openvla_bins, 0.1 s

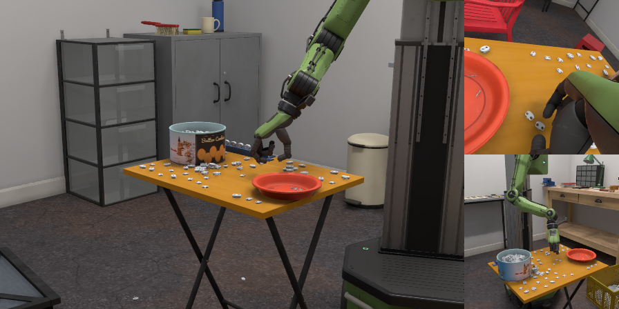R 107 25 1590, 11 99 12, -99 12 -7, 15, tips 18 26 107, 17 68 108, 7 43 74, -10 40 66. Base. Camera 444, 1 -97 -24

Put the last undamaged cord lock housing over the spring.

132 128 127 129 151 128 39 128 128 128 128 128 128 128 128 128 128 128 128 128 128 128
